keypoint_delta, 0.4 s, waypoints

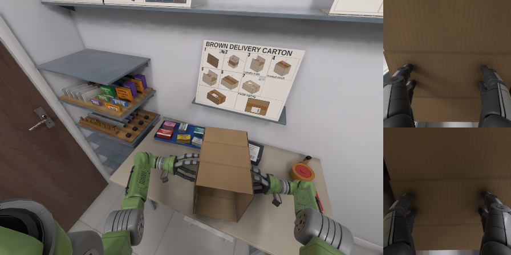R 237 656 350, -98 0 18, 0 -100 0, 126, tips 19 -74 146, 18 74 146, -18 74 146, -18 -74 146. L 20 616 388, 98 1 -17, -1 100 0, 126, tips 19 73 147, 18 -73 147, -18 -74 147, -18 73 147. Base. Camera 789, 0 68 73, 100 0 0

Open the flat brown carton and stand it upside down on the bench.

R497500501500500499500500498t500502501i500499501m500498502r500505501 L503500499501488501499510501t500496501i500503502m500501501r500498500 B501499509
